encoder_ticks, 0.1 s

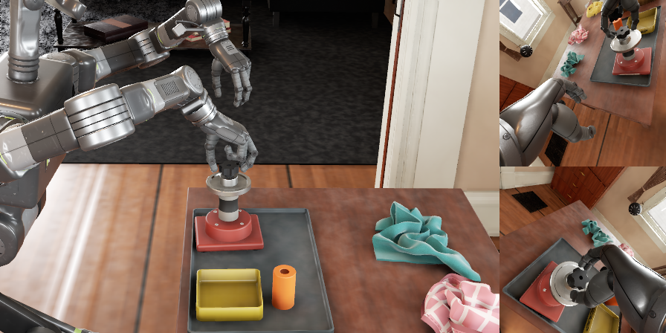R joints 133 30 -110 112 -99 63 -107, 498 -47 191, 0 0 -100, 97 24 0, 48, tips 16 15 125, 24 79 125, 7 79 126, -10 40 66, -21 39 58. L joints 91 59 -50 110 92 -86 10, 479 233 239, -1 0 -100, -76 64 0, 56, tips 15 -11 124, 24 -82 126, 7 -82 125, -10 -40 66, -21 -39 59. Torso joints 189. Base. Camera 591 -1507 945, -3 89 -46, 100 4 2
3560,2389,796,3323,921,2762,825,48,16,15,125,24,79,125,7,79,126,-10,40,66,-21,39,58,3088,2723,1478,3295,3092,1065,2158,56,15,-11,124,24,-82,126,7,-82,125,-10,-40,66,-21,-39,59,189,0,0,2048

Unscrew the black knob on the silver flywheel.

3591,2266,771,3277,955,2945,1179,49,16,15,125,24,79,125,7,79,126,-10,40,66,-21,39,59,3086,2723,1478,3295,3092,1067,2157,56,15,-12,124,24,-83,126,7,-82,125,-10,-41,66,-21,-39,59,189,0,0,2048
